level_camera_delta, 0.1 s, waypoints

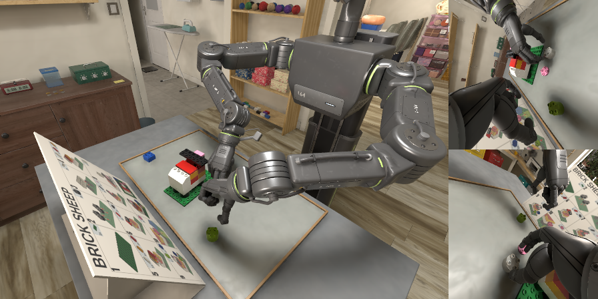R 5 482 499, -1 100 0, -43 0 -90, 44, tips 13 11 105, 20 68 105, 5 68 105, -8 34 56, -17 33 50. L -23 429 341, -37 90 -22, 51 0 -86, 27, tips 13 -12 91, 13 -67 91, 6 -36 62, -8 -34 55, -18 -33 50. Base. Camera 535, 1 59 81, 100 -1 0

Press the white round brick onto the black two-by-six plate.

R500520500500501500499t500501500i500499500m500498500r500500500l500500500 L500500499501500500499i500500500m500500500r500500500l501500498 B500500500
